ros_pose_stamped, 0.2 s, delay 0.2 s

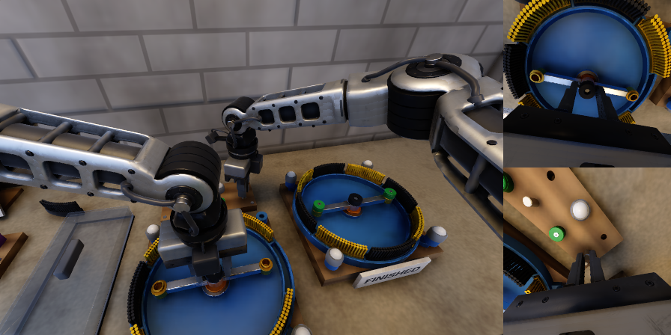R 519 -77 52, 0 0 -100, 87 -49 0, 11. L 306 11 87, 0 0 -100, 1 -100 0, 35. Base. Camera 124 -17 448, 76 -16 -63, -20 -98 0
right_pose: {position: {x: 0.5192, y: -0.0771, z: 0.0522}, orientation: {x: 0.862, y: 0.507, z: 0.002, w: 0.001}}
right_gripper: {position: 0.0108}
left_pose: {position: {x: 0.3063, y: 0.0111, z: 0.0873}, orientation: {x: 1.000, y: 0.005, z: -0.002, w: 0.001}}
left_gripper: {position: 0.0348}
base: {forward: 0.0000, left: 0.0000, turn_left: 0.000}

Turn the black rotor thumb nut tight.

right_pose: {position: {x: 0.5194, y: -0.0770, z: 0.0523}, orientation: {x: 0.862, y: 0.507, z: 0.002, w: 0.001}}
right_gripper: {position: 0.0080}
left_pose: {position: {x: 0.3067, y: 0.0114, z: 0.0873}, orientation: {x: 0.926, y: 0.376, z: -0.001, w: 0.002}}
left_gripper: {position: 0.0238}
base: {forward: 0.0000, left: -0.0001, turn_left: 0.000}
